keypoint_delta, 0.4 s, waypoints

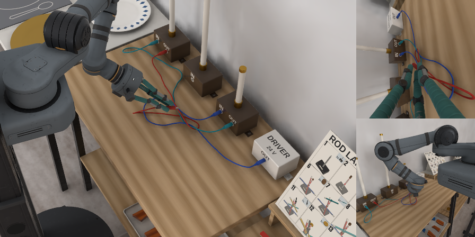R -23 1441 1279, 79 61 -8, -39 40 -83, 15. Base. Camera 1523, 1 76 65, 100 -1 0

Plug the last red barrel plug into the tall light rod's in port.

R514518546476506576504494597
